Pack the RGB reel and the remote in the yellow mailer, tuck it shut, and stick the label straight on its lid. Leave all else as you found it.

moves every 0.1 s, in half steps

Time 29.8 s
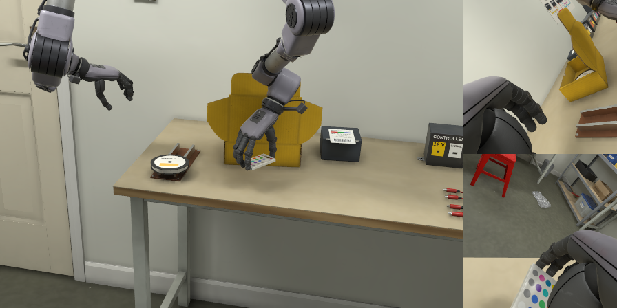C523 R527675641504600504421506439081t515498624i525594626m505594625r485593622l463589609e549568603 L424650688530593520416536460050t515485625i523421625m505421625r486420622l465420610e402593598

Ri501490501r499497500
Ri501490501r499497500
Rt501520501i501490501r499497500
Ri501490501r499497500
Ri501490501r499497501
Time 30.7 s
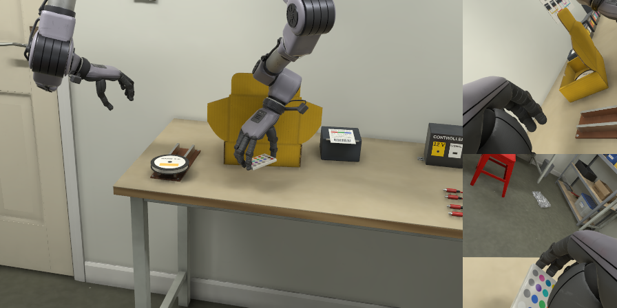C523 R527675641504600504421506439081t515498624i525594626m505594625r485593622l463589609e549567603 L424650688530593520416536460050t515485625i523421625m505421625r486420622l465420610e402593598

R534508498500502502500i501490501r498498500
R562512497500502506500i501490501r498498500
R590514501500502508500i501490501r498497500
R606514504497504510500i501490501r498497501
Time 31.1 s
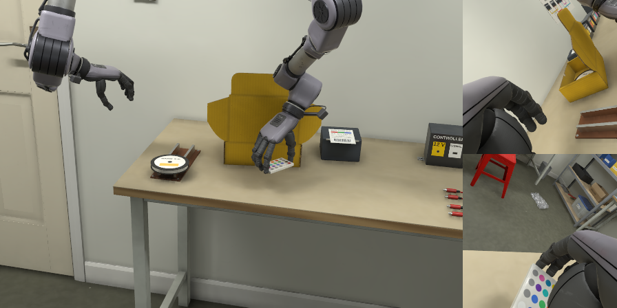C523 R542678641499600504420502441081t515498624i525594626m505594625r485593622l463589609e565565609 L424650688530593520416536460050t515485625i523421625m505421625r486420622l465420610e402593598

R612510510495504510500i501490501r498497501
R611504520496502508500i501490501r498497500
R609500528494502506500i501490501r498498500
R610496536492500504500i501490501r498498500
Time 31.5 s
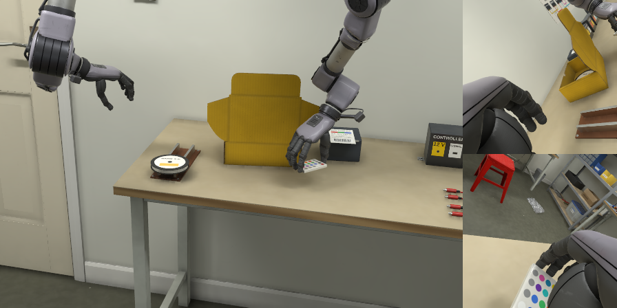C523 R566679646494600499418495442081t515498624i525594626m505594625r485593622l463589609e586559627 L424650688530593520416536460050t515485625i523421625m505421625r486420622l465420610e402593598

R608490542492500504500i501490501r498498500
R604484548494500504500i501490501r498498500
R599476556494500502500i501490501r498498500
R587472565494502502500i501490501r498497500
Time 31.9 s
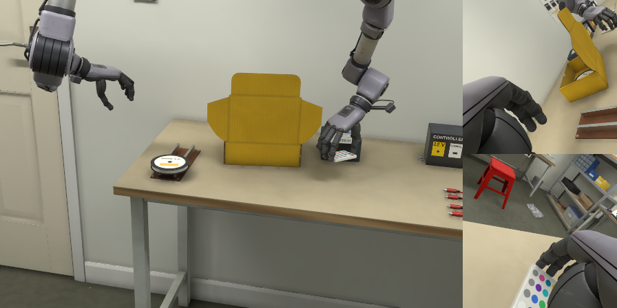C523 R588675657492600494419491443081t515498624i525594626m505594625r485593622l463589609e596556645 L424650688530593520416536460050t515485625i523421625m505421625r486420622l465420610e402593598

R576468578494504502500i501490501r498497500
R553470589496504502500i501490501r498497501
R525476599498506500500i501490501r498497501
R492484604498510498500i501490501r498497500
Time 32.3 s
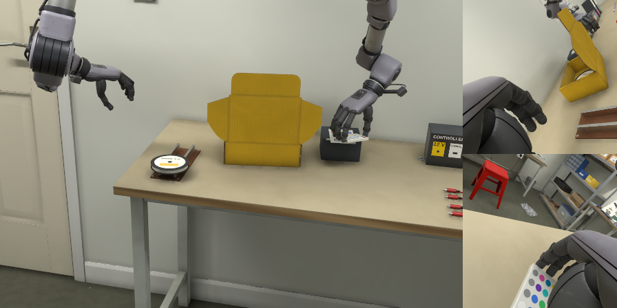C523 R598668677491599492416488447081t515498624i525594626m505594625r485593622l463589609e599555659 L424651688530593520416536460050t515485625i523421625m505421625r486420622l465420610e402593598

R460494602498510496500i501490501r498498500
R435500591498510494500i501490501r498498500
R414504569498510492500i501490501r498498500
R403506553500512492500i501490501r498498500
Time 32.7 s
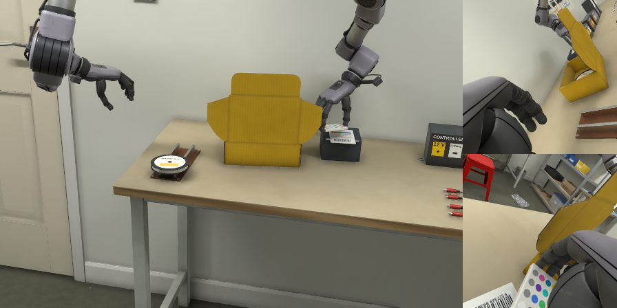C523 R583668695496600491412492454081t515498624i525594626m505594625r485593622l463589609e597560664 L424651688530593520416536460050t515485625i523421625m505421625r486420622l465420610e402593598

R390506538500512494500i501490501r498497500
R387504524502512496500i501490501r498497501
R385502514504514496500i501490501r498497501
R388504506506516496500t502520501i501490501r498497500
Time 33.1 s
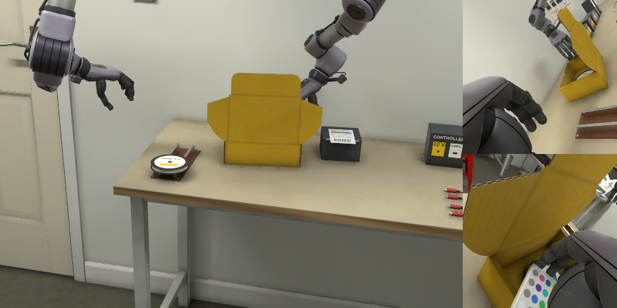C523 R558669700499600493407496463081t515498624i525594626m505594625r485593622l463589609e591568658 L424651688530593520416536460050t515485625i523421625m505421625r486420622l465420610e402593598

R390508500508518496500i501490501r498499500
R404512497510516499500i501490501r498499500
R430512498508512498500t501520501i501490501r498498500
R456508500504508498500i501490501r498498500
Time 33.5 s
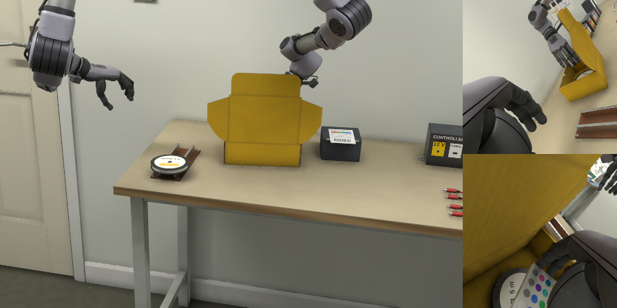C523 R539672700500600499404500473081t515498624i525594626m505594625r485593622l463589609e580577647 L424650688530593520416536460050t515485625i523421625m505421625r486420622l465420610e402593598

R480502499502504500500i501490501r498498500
Ri501490501r498497500
Ri501490501r498497500
Rt500520501i501490501r498497501
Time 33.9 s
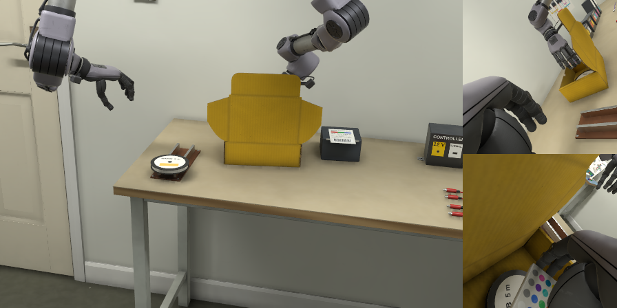C523 R538672700500600500403500474081t515498624i525594626m505594625r485592622l463589609e578578646 L424650688530593520416536460050t515485625i523421625m505421625r486420622l465420610e402593598

Ri501490501r498497501
Ri501490501r498498500
R502502500i501490501r498499500
Ri501490501r498498500
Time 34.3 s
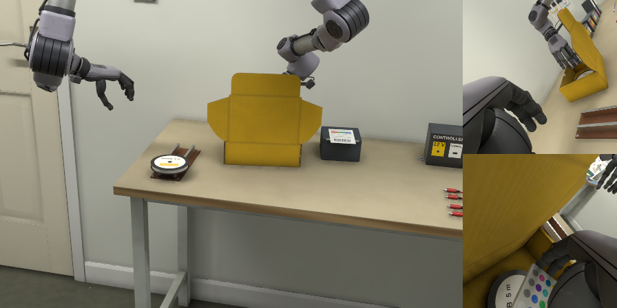C523 R538672700500600500403500474081t514498624i525594626m505594625r485593622l463589609e578578646 L424650688530593520416536460050t515485625i523421625m505421625r486420622l465420610e402593598

Ri501490501r498498500
Rt501520501i502490501r498498500
Ri502490501r498498500
R500502500i502490501r498497501
R498518500i502490501r498497501
R498536500i502490501r498498500
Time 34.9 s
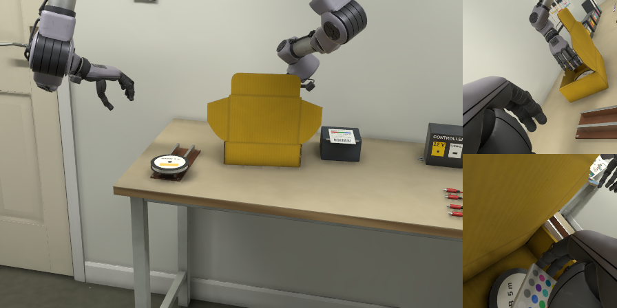C523 R538675700500600500403500474081t514498624i525594626m505594625r485593622l463589609e577580646 L424651688530593520416536460050t515485625i523421625m505421625r486420622l465420610e402593598

R496550500i502490501r498499500
R498556500i502490501r498499500
R500548500i502490501r498498500
R500536500t501516501i501492501m500494500r498498500
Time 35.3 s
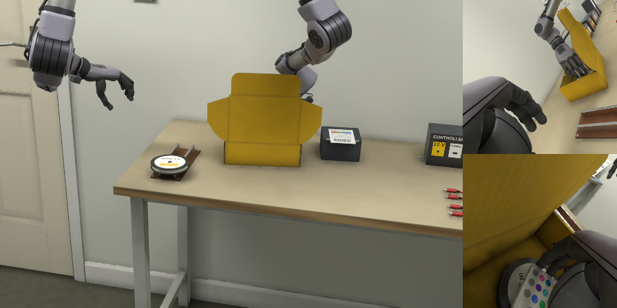C523 R538686700500600499403500474081t514498624i525594626m505594625r485593622l463589609e568586648 L424650688530593520416536460050t515485625i523421625m505421625r486420622l465420610e402593598

R500528500t500506501i501497501m500498500r499499500
R500520500t500499500i500501500m500501500r500501500
R500512502l500501500
Ri500501500m500501500r500502500
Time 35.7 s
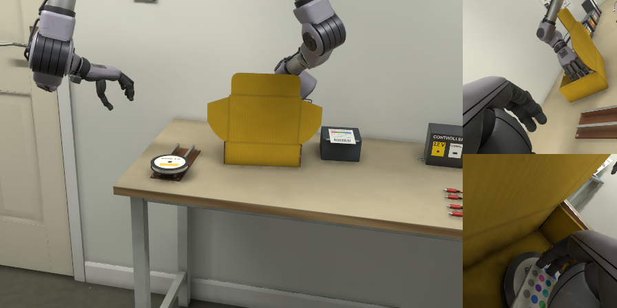C523 R538690700500600500404500474084t514496624i525596626m505596625r485594622l463590609e565589649 L424650688530593520416536460050t515485625i523421625m505421625r486420622l465420610e402593598

Rt500499500i500501500m500501500l500502499
Rt500498500i500502500m500503500r500503500l499503499
Rt500494499i501505500m500507500r499508500l498507497
Rt501495500i501505500l498510496
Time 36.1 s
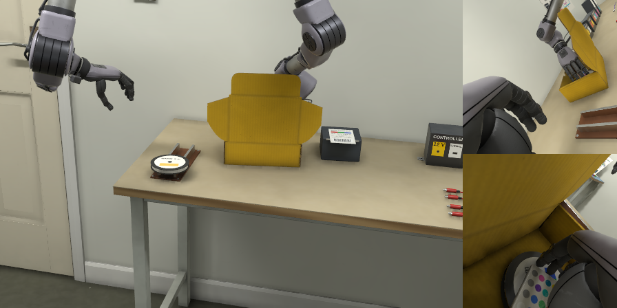C523 R538690700500600500404500474094t514492624i525601626m505601625r484600622l462593608e565589650 L424650688530593520416536460050t515485625i523421625m505421625r486420622l465420610e402593598

Ri500503500
R500498500i500501500l499506497 L498498500
R500478500 L484484497502494496500
R500454500t500503501m500499500r500499500l500499501 L466466494505488490500
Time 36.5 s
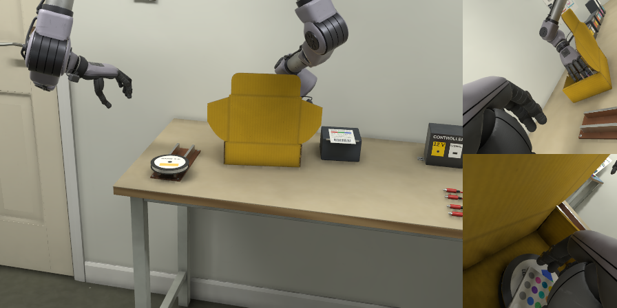C523 R538686700500600500403500474096t515491624i526602626m505603625r484603622l461598605e566588649 L422648688532592522418538458050t515485625i523421625m505421625r486420622l465420610e401592597

R502436498t500506501i500497500m500495500r500496500l501496502 L449444487505482488500
R500426504t500509500i499493500m500492500r501492500l501494503 L437424483507476486500
R484438529494506506500t500511500i499491500m500490500r501490500l502492503 L443416477506474494500
R469454556485514513500t500510500i499491500m500490500r501490500l502491503 L459418474504474504500
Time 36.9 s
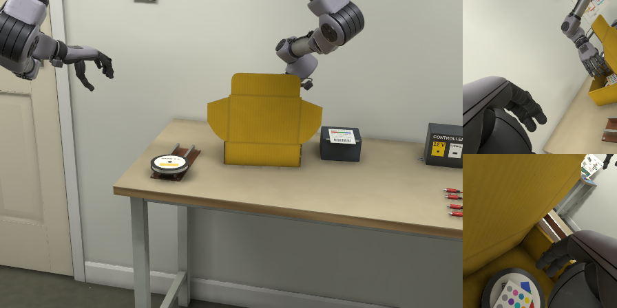C523 R536672704497600496403497477076t515502625i525593626m505593625r485593622l463590608e576581648 L410632684532589531429545446050t515485625i523421625m505421625r486420622l465420610e386581586

R471440560493524514500t500510500i499491500m500489500r501490500l502492501 L475432481502480506500
R482418541507532510500t500510500i499490500m500489500r501489500l501494500 L487452485502486504500
R495414516516530509500t500503500i499490500m500495500r500495500l501496500 L498476492502492502500
R498414506518526507500t500503500i500497500m500495500r500495500l501496500 L500492496
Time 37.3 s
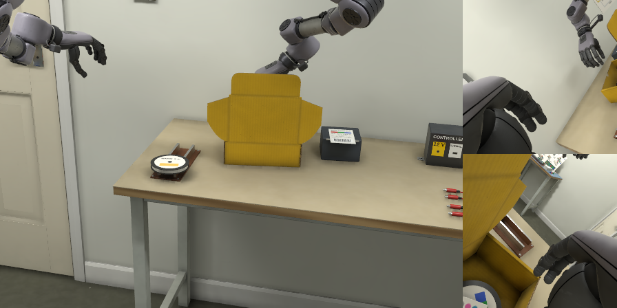C523 R532655712490599503401490497056t515511625i524581626m505583625r486583622l465582609e588570652 L407623681527590534433543440050t515485625i523421625m505421625r486420622l465420610e374567578

R500426502516520505500t500503500i500497500
R502434498514516505500
R502450498510512505500t500501500
R500468500506508504500t500508499i500495499m500497499
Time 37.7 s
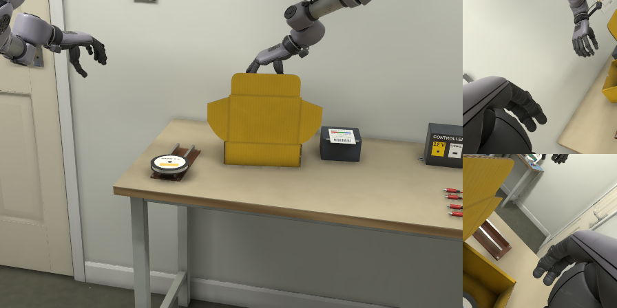C523 R532643712488598512401487508051t515514625i523579626m505580625r486580622l465580609e603548659 L407623681527590535433543440050t515485625i523421625m505421625r486420622l465420610e374567577

R498484500t500501500i500499500m500499500
Ri500501500
R500500498502500500500m500501500
hold
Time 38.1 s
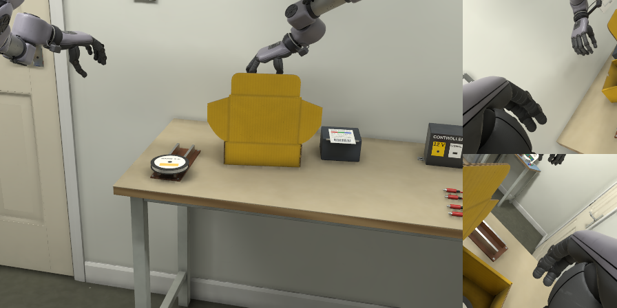C523 R532641712487598514401486508049t515515625i523579626m505579625r486580622l465580609e605543662 L407623681527590535432543440050t515485625i523421625m505421625r486420622l465420610e374567577

R500500500
hold
hold
B499498498
B495490490
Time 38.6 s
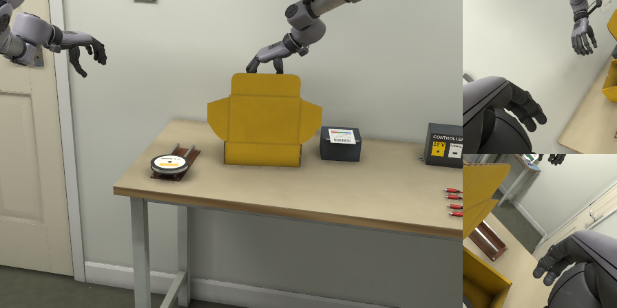C523 R532641712487598514401486508049t515515625i523579626m505579625r486580622l465580609e605543662 L407623681527590534432543440050t515485625i523421625m505421625r486420622l465420610e374567578

B489478478
B483466466
B479457458
B475451452
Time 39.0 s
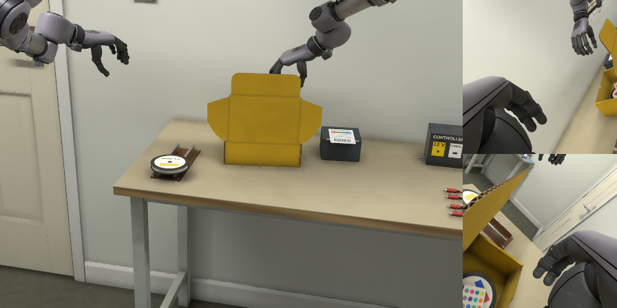C523 R554641704488598515403486518049t515515625i523579626m505579625r486580622l465580609e621543647 L426623685530590532427543447050t515485625i523421625m505421625r486420622l465420610e384567585

B473447448
B471445445
B472447447
B475453453
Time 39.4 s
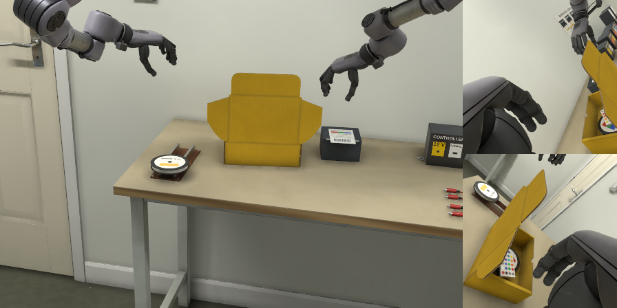C523 R590641684491598517407486533049t515515625i523579626m505579625r486580622l465580609e647543617 L461623687535590526419543459050t515485625i523421625m505421625r486420622l465420610e402567595

B480461460
B485469468
B491481481
B496492492
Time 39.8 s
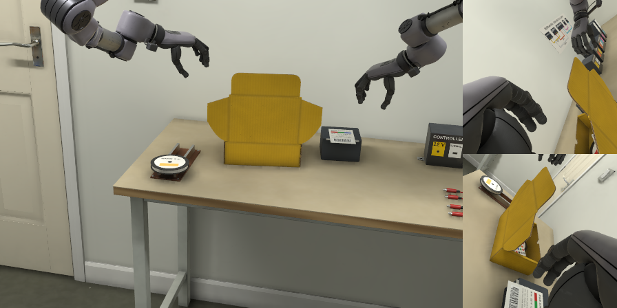C523 R609641670493598518410486542049t515515625i523579626m505579625r486580622l465580609e659543598 L481623685537590523416543467050t515485625i523421625m505421625r486420622l465420610e414567599

hold
hold
hold
hold
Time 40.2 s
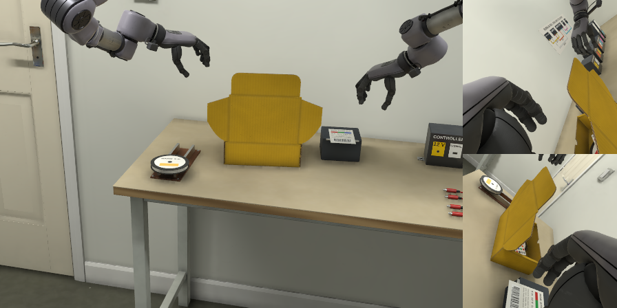C523 R608641670493598517411486542049t515515625i523579626m505579625r486580622l465580609e659543598 L481623685537590523416543468050t515485625i523421625m505421625r486420622l465420610e414567599

hold
hold
R500504500e500504500 L500504500
R500518500e500518500 L500518500e500518500
R500534500e500534500 L500534500e500534500
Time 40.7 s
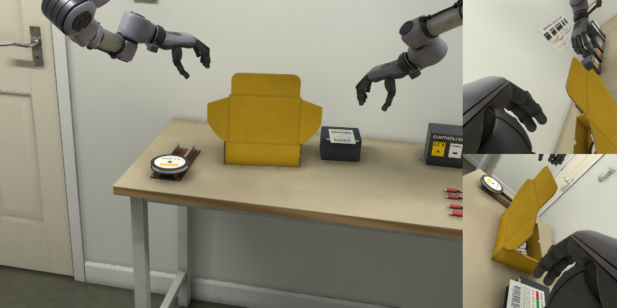C523 R609643670493598517410486542049t515515625i523579626m505579625r486580622l465580609e659545597 L481625685537590523416543468050t515485625i523421625m505421625r486420622l465420610e414568599

R500546500e494548496 L500544500e504544500
R500552500e487560487 L500552500e508550498
R500548500e490554491 L500548500e506548498
R500542500e498544498 L500542500e502542500
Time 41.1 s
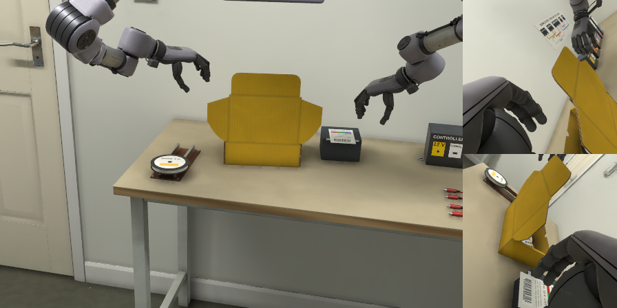C523 R609654670493598517411486542049t515515625i523579626m505579625r486580622l465580609e657557595 L481635685537590523416543468050t515485625i523421625m505421625r486420622l465420610e415579599

R500532500e510528509 L500532500e492534502
R500518500e517508517 L500518500e486520503
hold
hold
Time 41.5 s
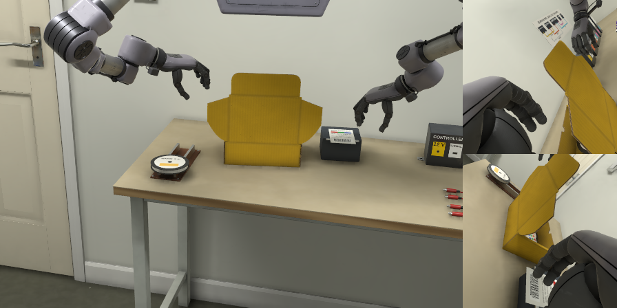C523 R609658670493598517411486542049t515515625i523579626m505579625r486580622l465580609e659560598 L481639685537590523416543468050t515485625i523421625m505421625r486420622l465420610e413583599

hold
hold
R492504508498500502500 L506516506498500494500
R481508517496500506500 L511534511497500484500
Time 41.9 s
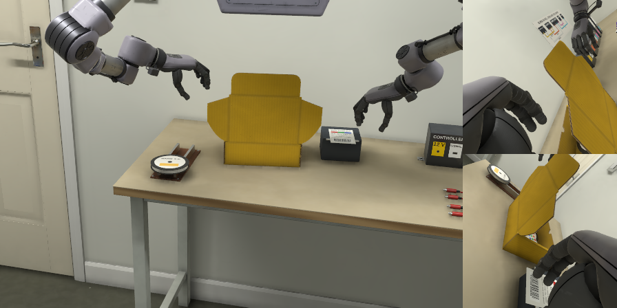C523 R608658671492598517411486542049t515515625i523579626m505579625r486580622l465580609e658562596 L481641685539589523416544467050t515485625i523421625m505421625r486420622l465420610e416585599

R471514526493500510500 L523554515495500474500
R460520536491500512500 L529560516496496470500
R449526547489498515500 L524528505495484480500
R441530553487498519500 L507488488494472496500
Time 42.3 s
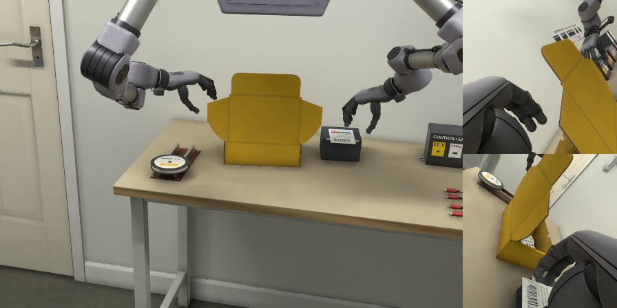C523 R600662678484598511412481543049t515515625i523579626m505579625r486580622l465580609e642584593 L487650688554581523428558462050t515485625i523421625m505421625r486420622l465420610e433599598

R429530558485498523500 L497462476493470510500
R423522556485500523500 L501452474497474516500
R422488532493510520500 L507458478499480514500
R432454500503520516500 L511472485500486508500
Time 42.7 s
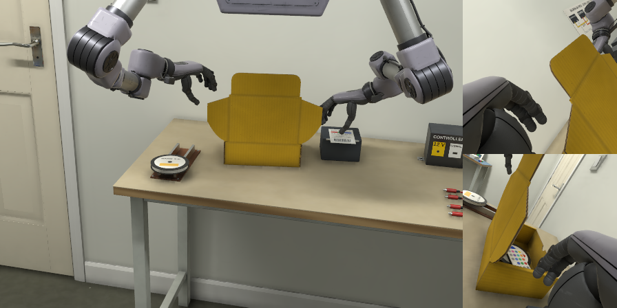C523 R582665689467594503417470547049t515515625i523579626m505579625r486580622l465580609e620605601 L487641684541586529432550446050t515485625i523421625m505421625r486420622l465420610e428588587

R459430472512528509500 L509488488500492504500
R482416463518532503500 L504496496
R490414461522530503500
R492422466524526505500
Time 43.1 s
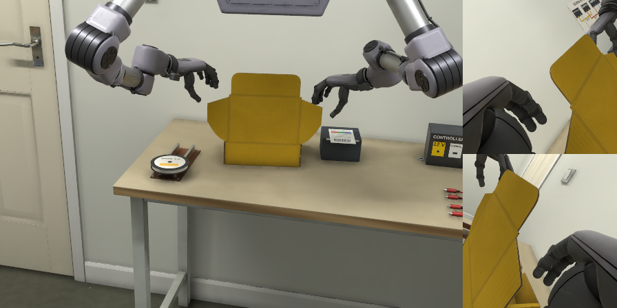C523 R576648682466592521430460560049t515515625i523579626m505579625r486580622l465580609e622593582 L488639682538587531433549444050t515485625i523421625m505421625r486420622l465420610e428586585

R494444472520520507500
R495468480514512507500
R497486490508506504500
hold
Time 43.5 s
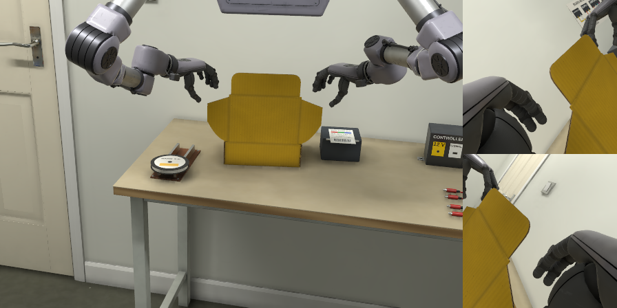C523 R575639678465587534439451562049t515515625i523579626m505579625r486580622l465580609e625583574 L488640682538587531433549444050t515485625i523421625m505421625r486420622l465420610e429586585

hold
hold
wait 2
R498500502
hold
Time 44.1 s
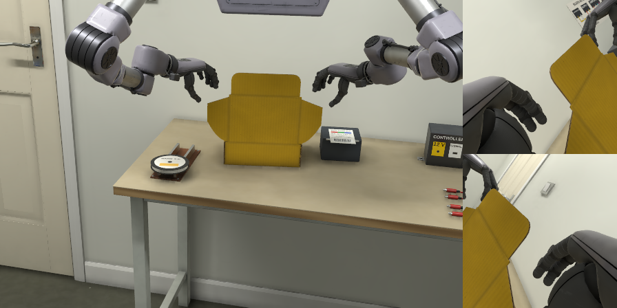C523 R575639678465587534439451562049t515515625i523579626m505579625r486580622l465580609e625583574 L488640682538587531433549444050t515485625i523421625m505421625r486420622l465420610e429586585

hold
hold
R488516499 L514516499
R474534501 L526534499
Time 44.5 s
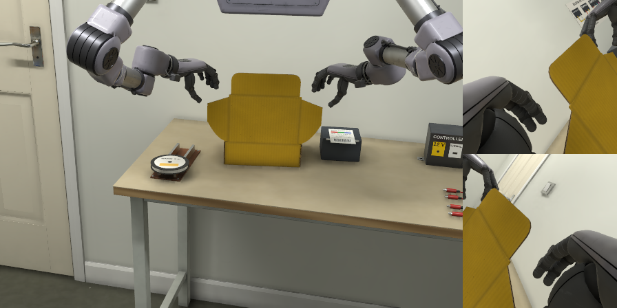C523 R574641679465587534439451562049t515515625i523579626m505579625r486580622l465580609e622585573 L489641682538587531433549444050t515485625i523421625m505421625r486420622l465420610e431587584

R466542500 L532542498
R466542502500498500500 L534540498500502500500
R470538502500494500500 L532536500500506500500
R476528503500488500500 L526530501500512498500
